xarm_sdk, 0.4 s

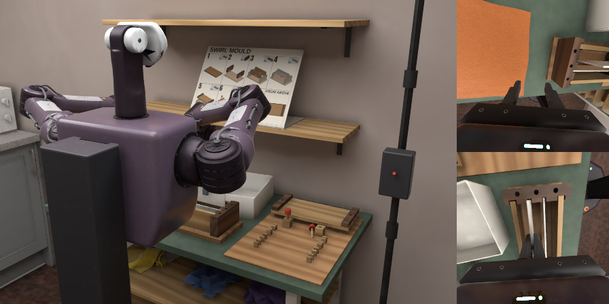R 511 84 996, 0 0 -100, -100 4 0, 3. L 470 377 1000, -1 -27 -96, -4 -96 27, 50. Base. Camera -697 -659 1588, 84 45 -30, 48 -88 0
right.set_servo_cartesian([510.5, 84.3, 996.1, 180.0, -0.1, -92.6])
right.set_gripper_position(26)
left.set_servo_cartesian([469.9, 376.8, 1000.3, 164.6, -0.1, -2.4])
left.set_gripper_position(385)
base.move(0.0, 0.0, 0.0)

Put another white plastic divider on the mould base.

right.set_servo_cartesian([510.5, 84.1, 986.3, 180.0, -0.1, -92.6])
right.set_gripper_position(3)
left.set_servo_cartesian([469.8, 376.6, 1000.4, 164.6, -0.1, -2.4])
